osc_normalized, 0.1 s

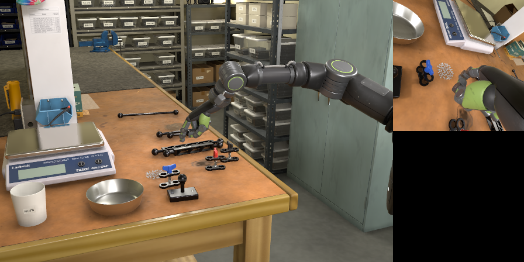R 632 -62 127, -9 0 -100, 99 -6 -9, 0, tips 33 71 88, 30 104 107, 6 47 62, -12 44 57, -26 42 54. Camera 160 963 535, 41 -86 -32, -90 -43 -1

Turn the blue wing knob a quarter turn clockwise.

[0.043, 0.032, -0.009, -0.006, 0.022, 0.245, 1.00, 0.000, 0.000, 0.000, 0.000, 0.000, 0.000, 0.000, 0.000, 0.000, 0.000, 0.000, 0.000, 0.000, 0.000, 0.000]
